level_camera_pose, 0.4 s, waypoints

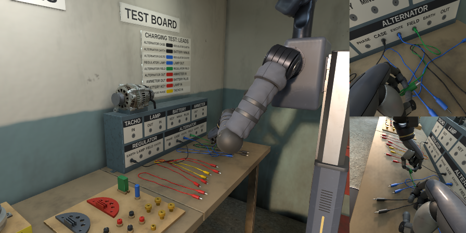R 403 357 1330, 11 97 -23, -90 0 -44, 10, tips 17 29 106, 18 65 108, 7 43 74, -10 40 66, -21 39 59. L 245 422 1219, 29 93 23, 81 -11 -58, 0, tips 20 -36 105, 19 -57 107, 7 -45 63, -10 -43 55, -22 -42 51. Base. Camera 496, 0 21 98, 100 0 0
R601589582511597477410500456010t500500500i500500500m500500500r500500500l500500500 L561606555529593523581489442000t500500500i500500500m500500500r500500500l500500500 B500500500

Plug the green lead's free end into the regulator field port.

R597600570520597483435500424010 L539605544520592533597485481000t501482489i504518487r499499500l501500501
